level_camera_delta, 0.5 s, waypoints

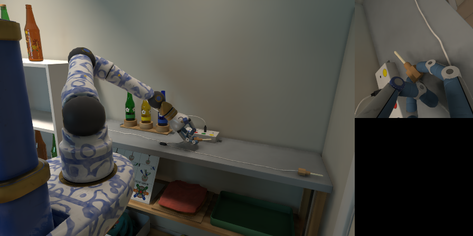R 94 386 975, 71 70 -1, -70 71 6, 26, tips 0 28 102, 17 4 143, -16 3 143. Base. Camera 424, 1 28 96, 100 -2 0

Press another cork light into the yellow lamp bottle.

R439429533557528516485t500500499i470498483m530499483 B500500500
